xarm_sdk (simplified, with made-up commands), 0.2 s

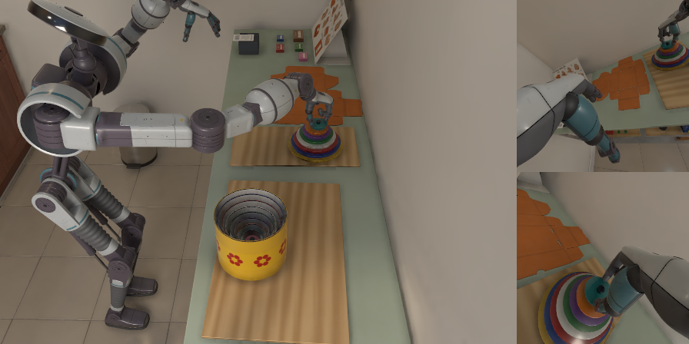R 916 253 146, 0 1 -100, 87 49 0, 28, tips 21 26 153, 22 94 155, 9 54 88. L 403 554 370, 0 0 -100, -92 -38 0, 119, tips 21 14 152, 30 -130 154, 6 -130 154. Base. Camera 796 -1473 1373, -6 75 -66, 100 6 -2
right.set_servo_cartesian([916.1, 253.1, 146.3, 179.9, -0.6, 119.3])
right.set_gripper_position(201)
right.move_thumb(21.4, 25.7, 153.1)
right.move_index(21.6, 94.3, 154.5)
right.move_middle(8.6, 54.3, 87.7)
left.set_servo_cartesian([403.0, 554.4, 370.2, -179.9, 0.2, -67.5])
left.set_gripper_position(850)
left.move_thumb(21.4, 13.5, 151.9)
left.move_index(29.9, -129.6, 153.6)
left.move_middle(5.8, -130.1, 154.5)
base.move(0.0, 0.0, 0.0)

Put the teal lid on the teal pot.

right.set_servo_cartesian([916.1, 253.1, 150.8, 180.1, -0.6, 119.3])
right.set_gripper_position(96)
right.move_thumb(23.1, 42.5, 149.5)
right.move_index(23.7, 78.3, 151.7)
right.move_middle(8.6, 54.2, 83.7)
left.set_servo_cartesian([403.5, 554.7, 370.0, -179.9, 0.2, -67.5])
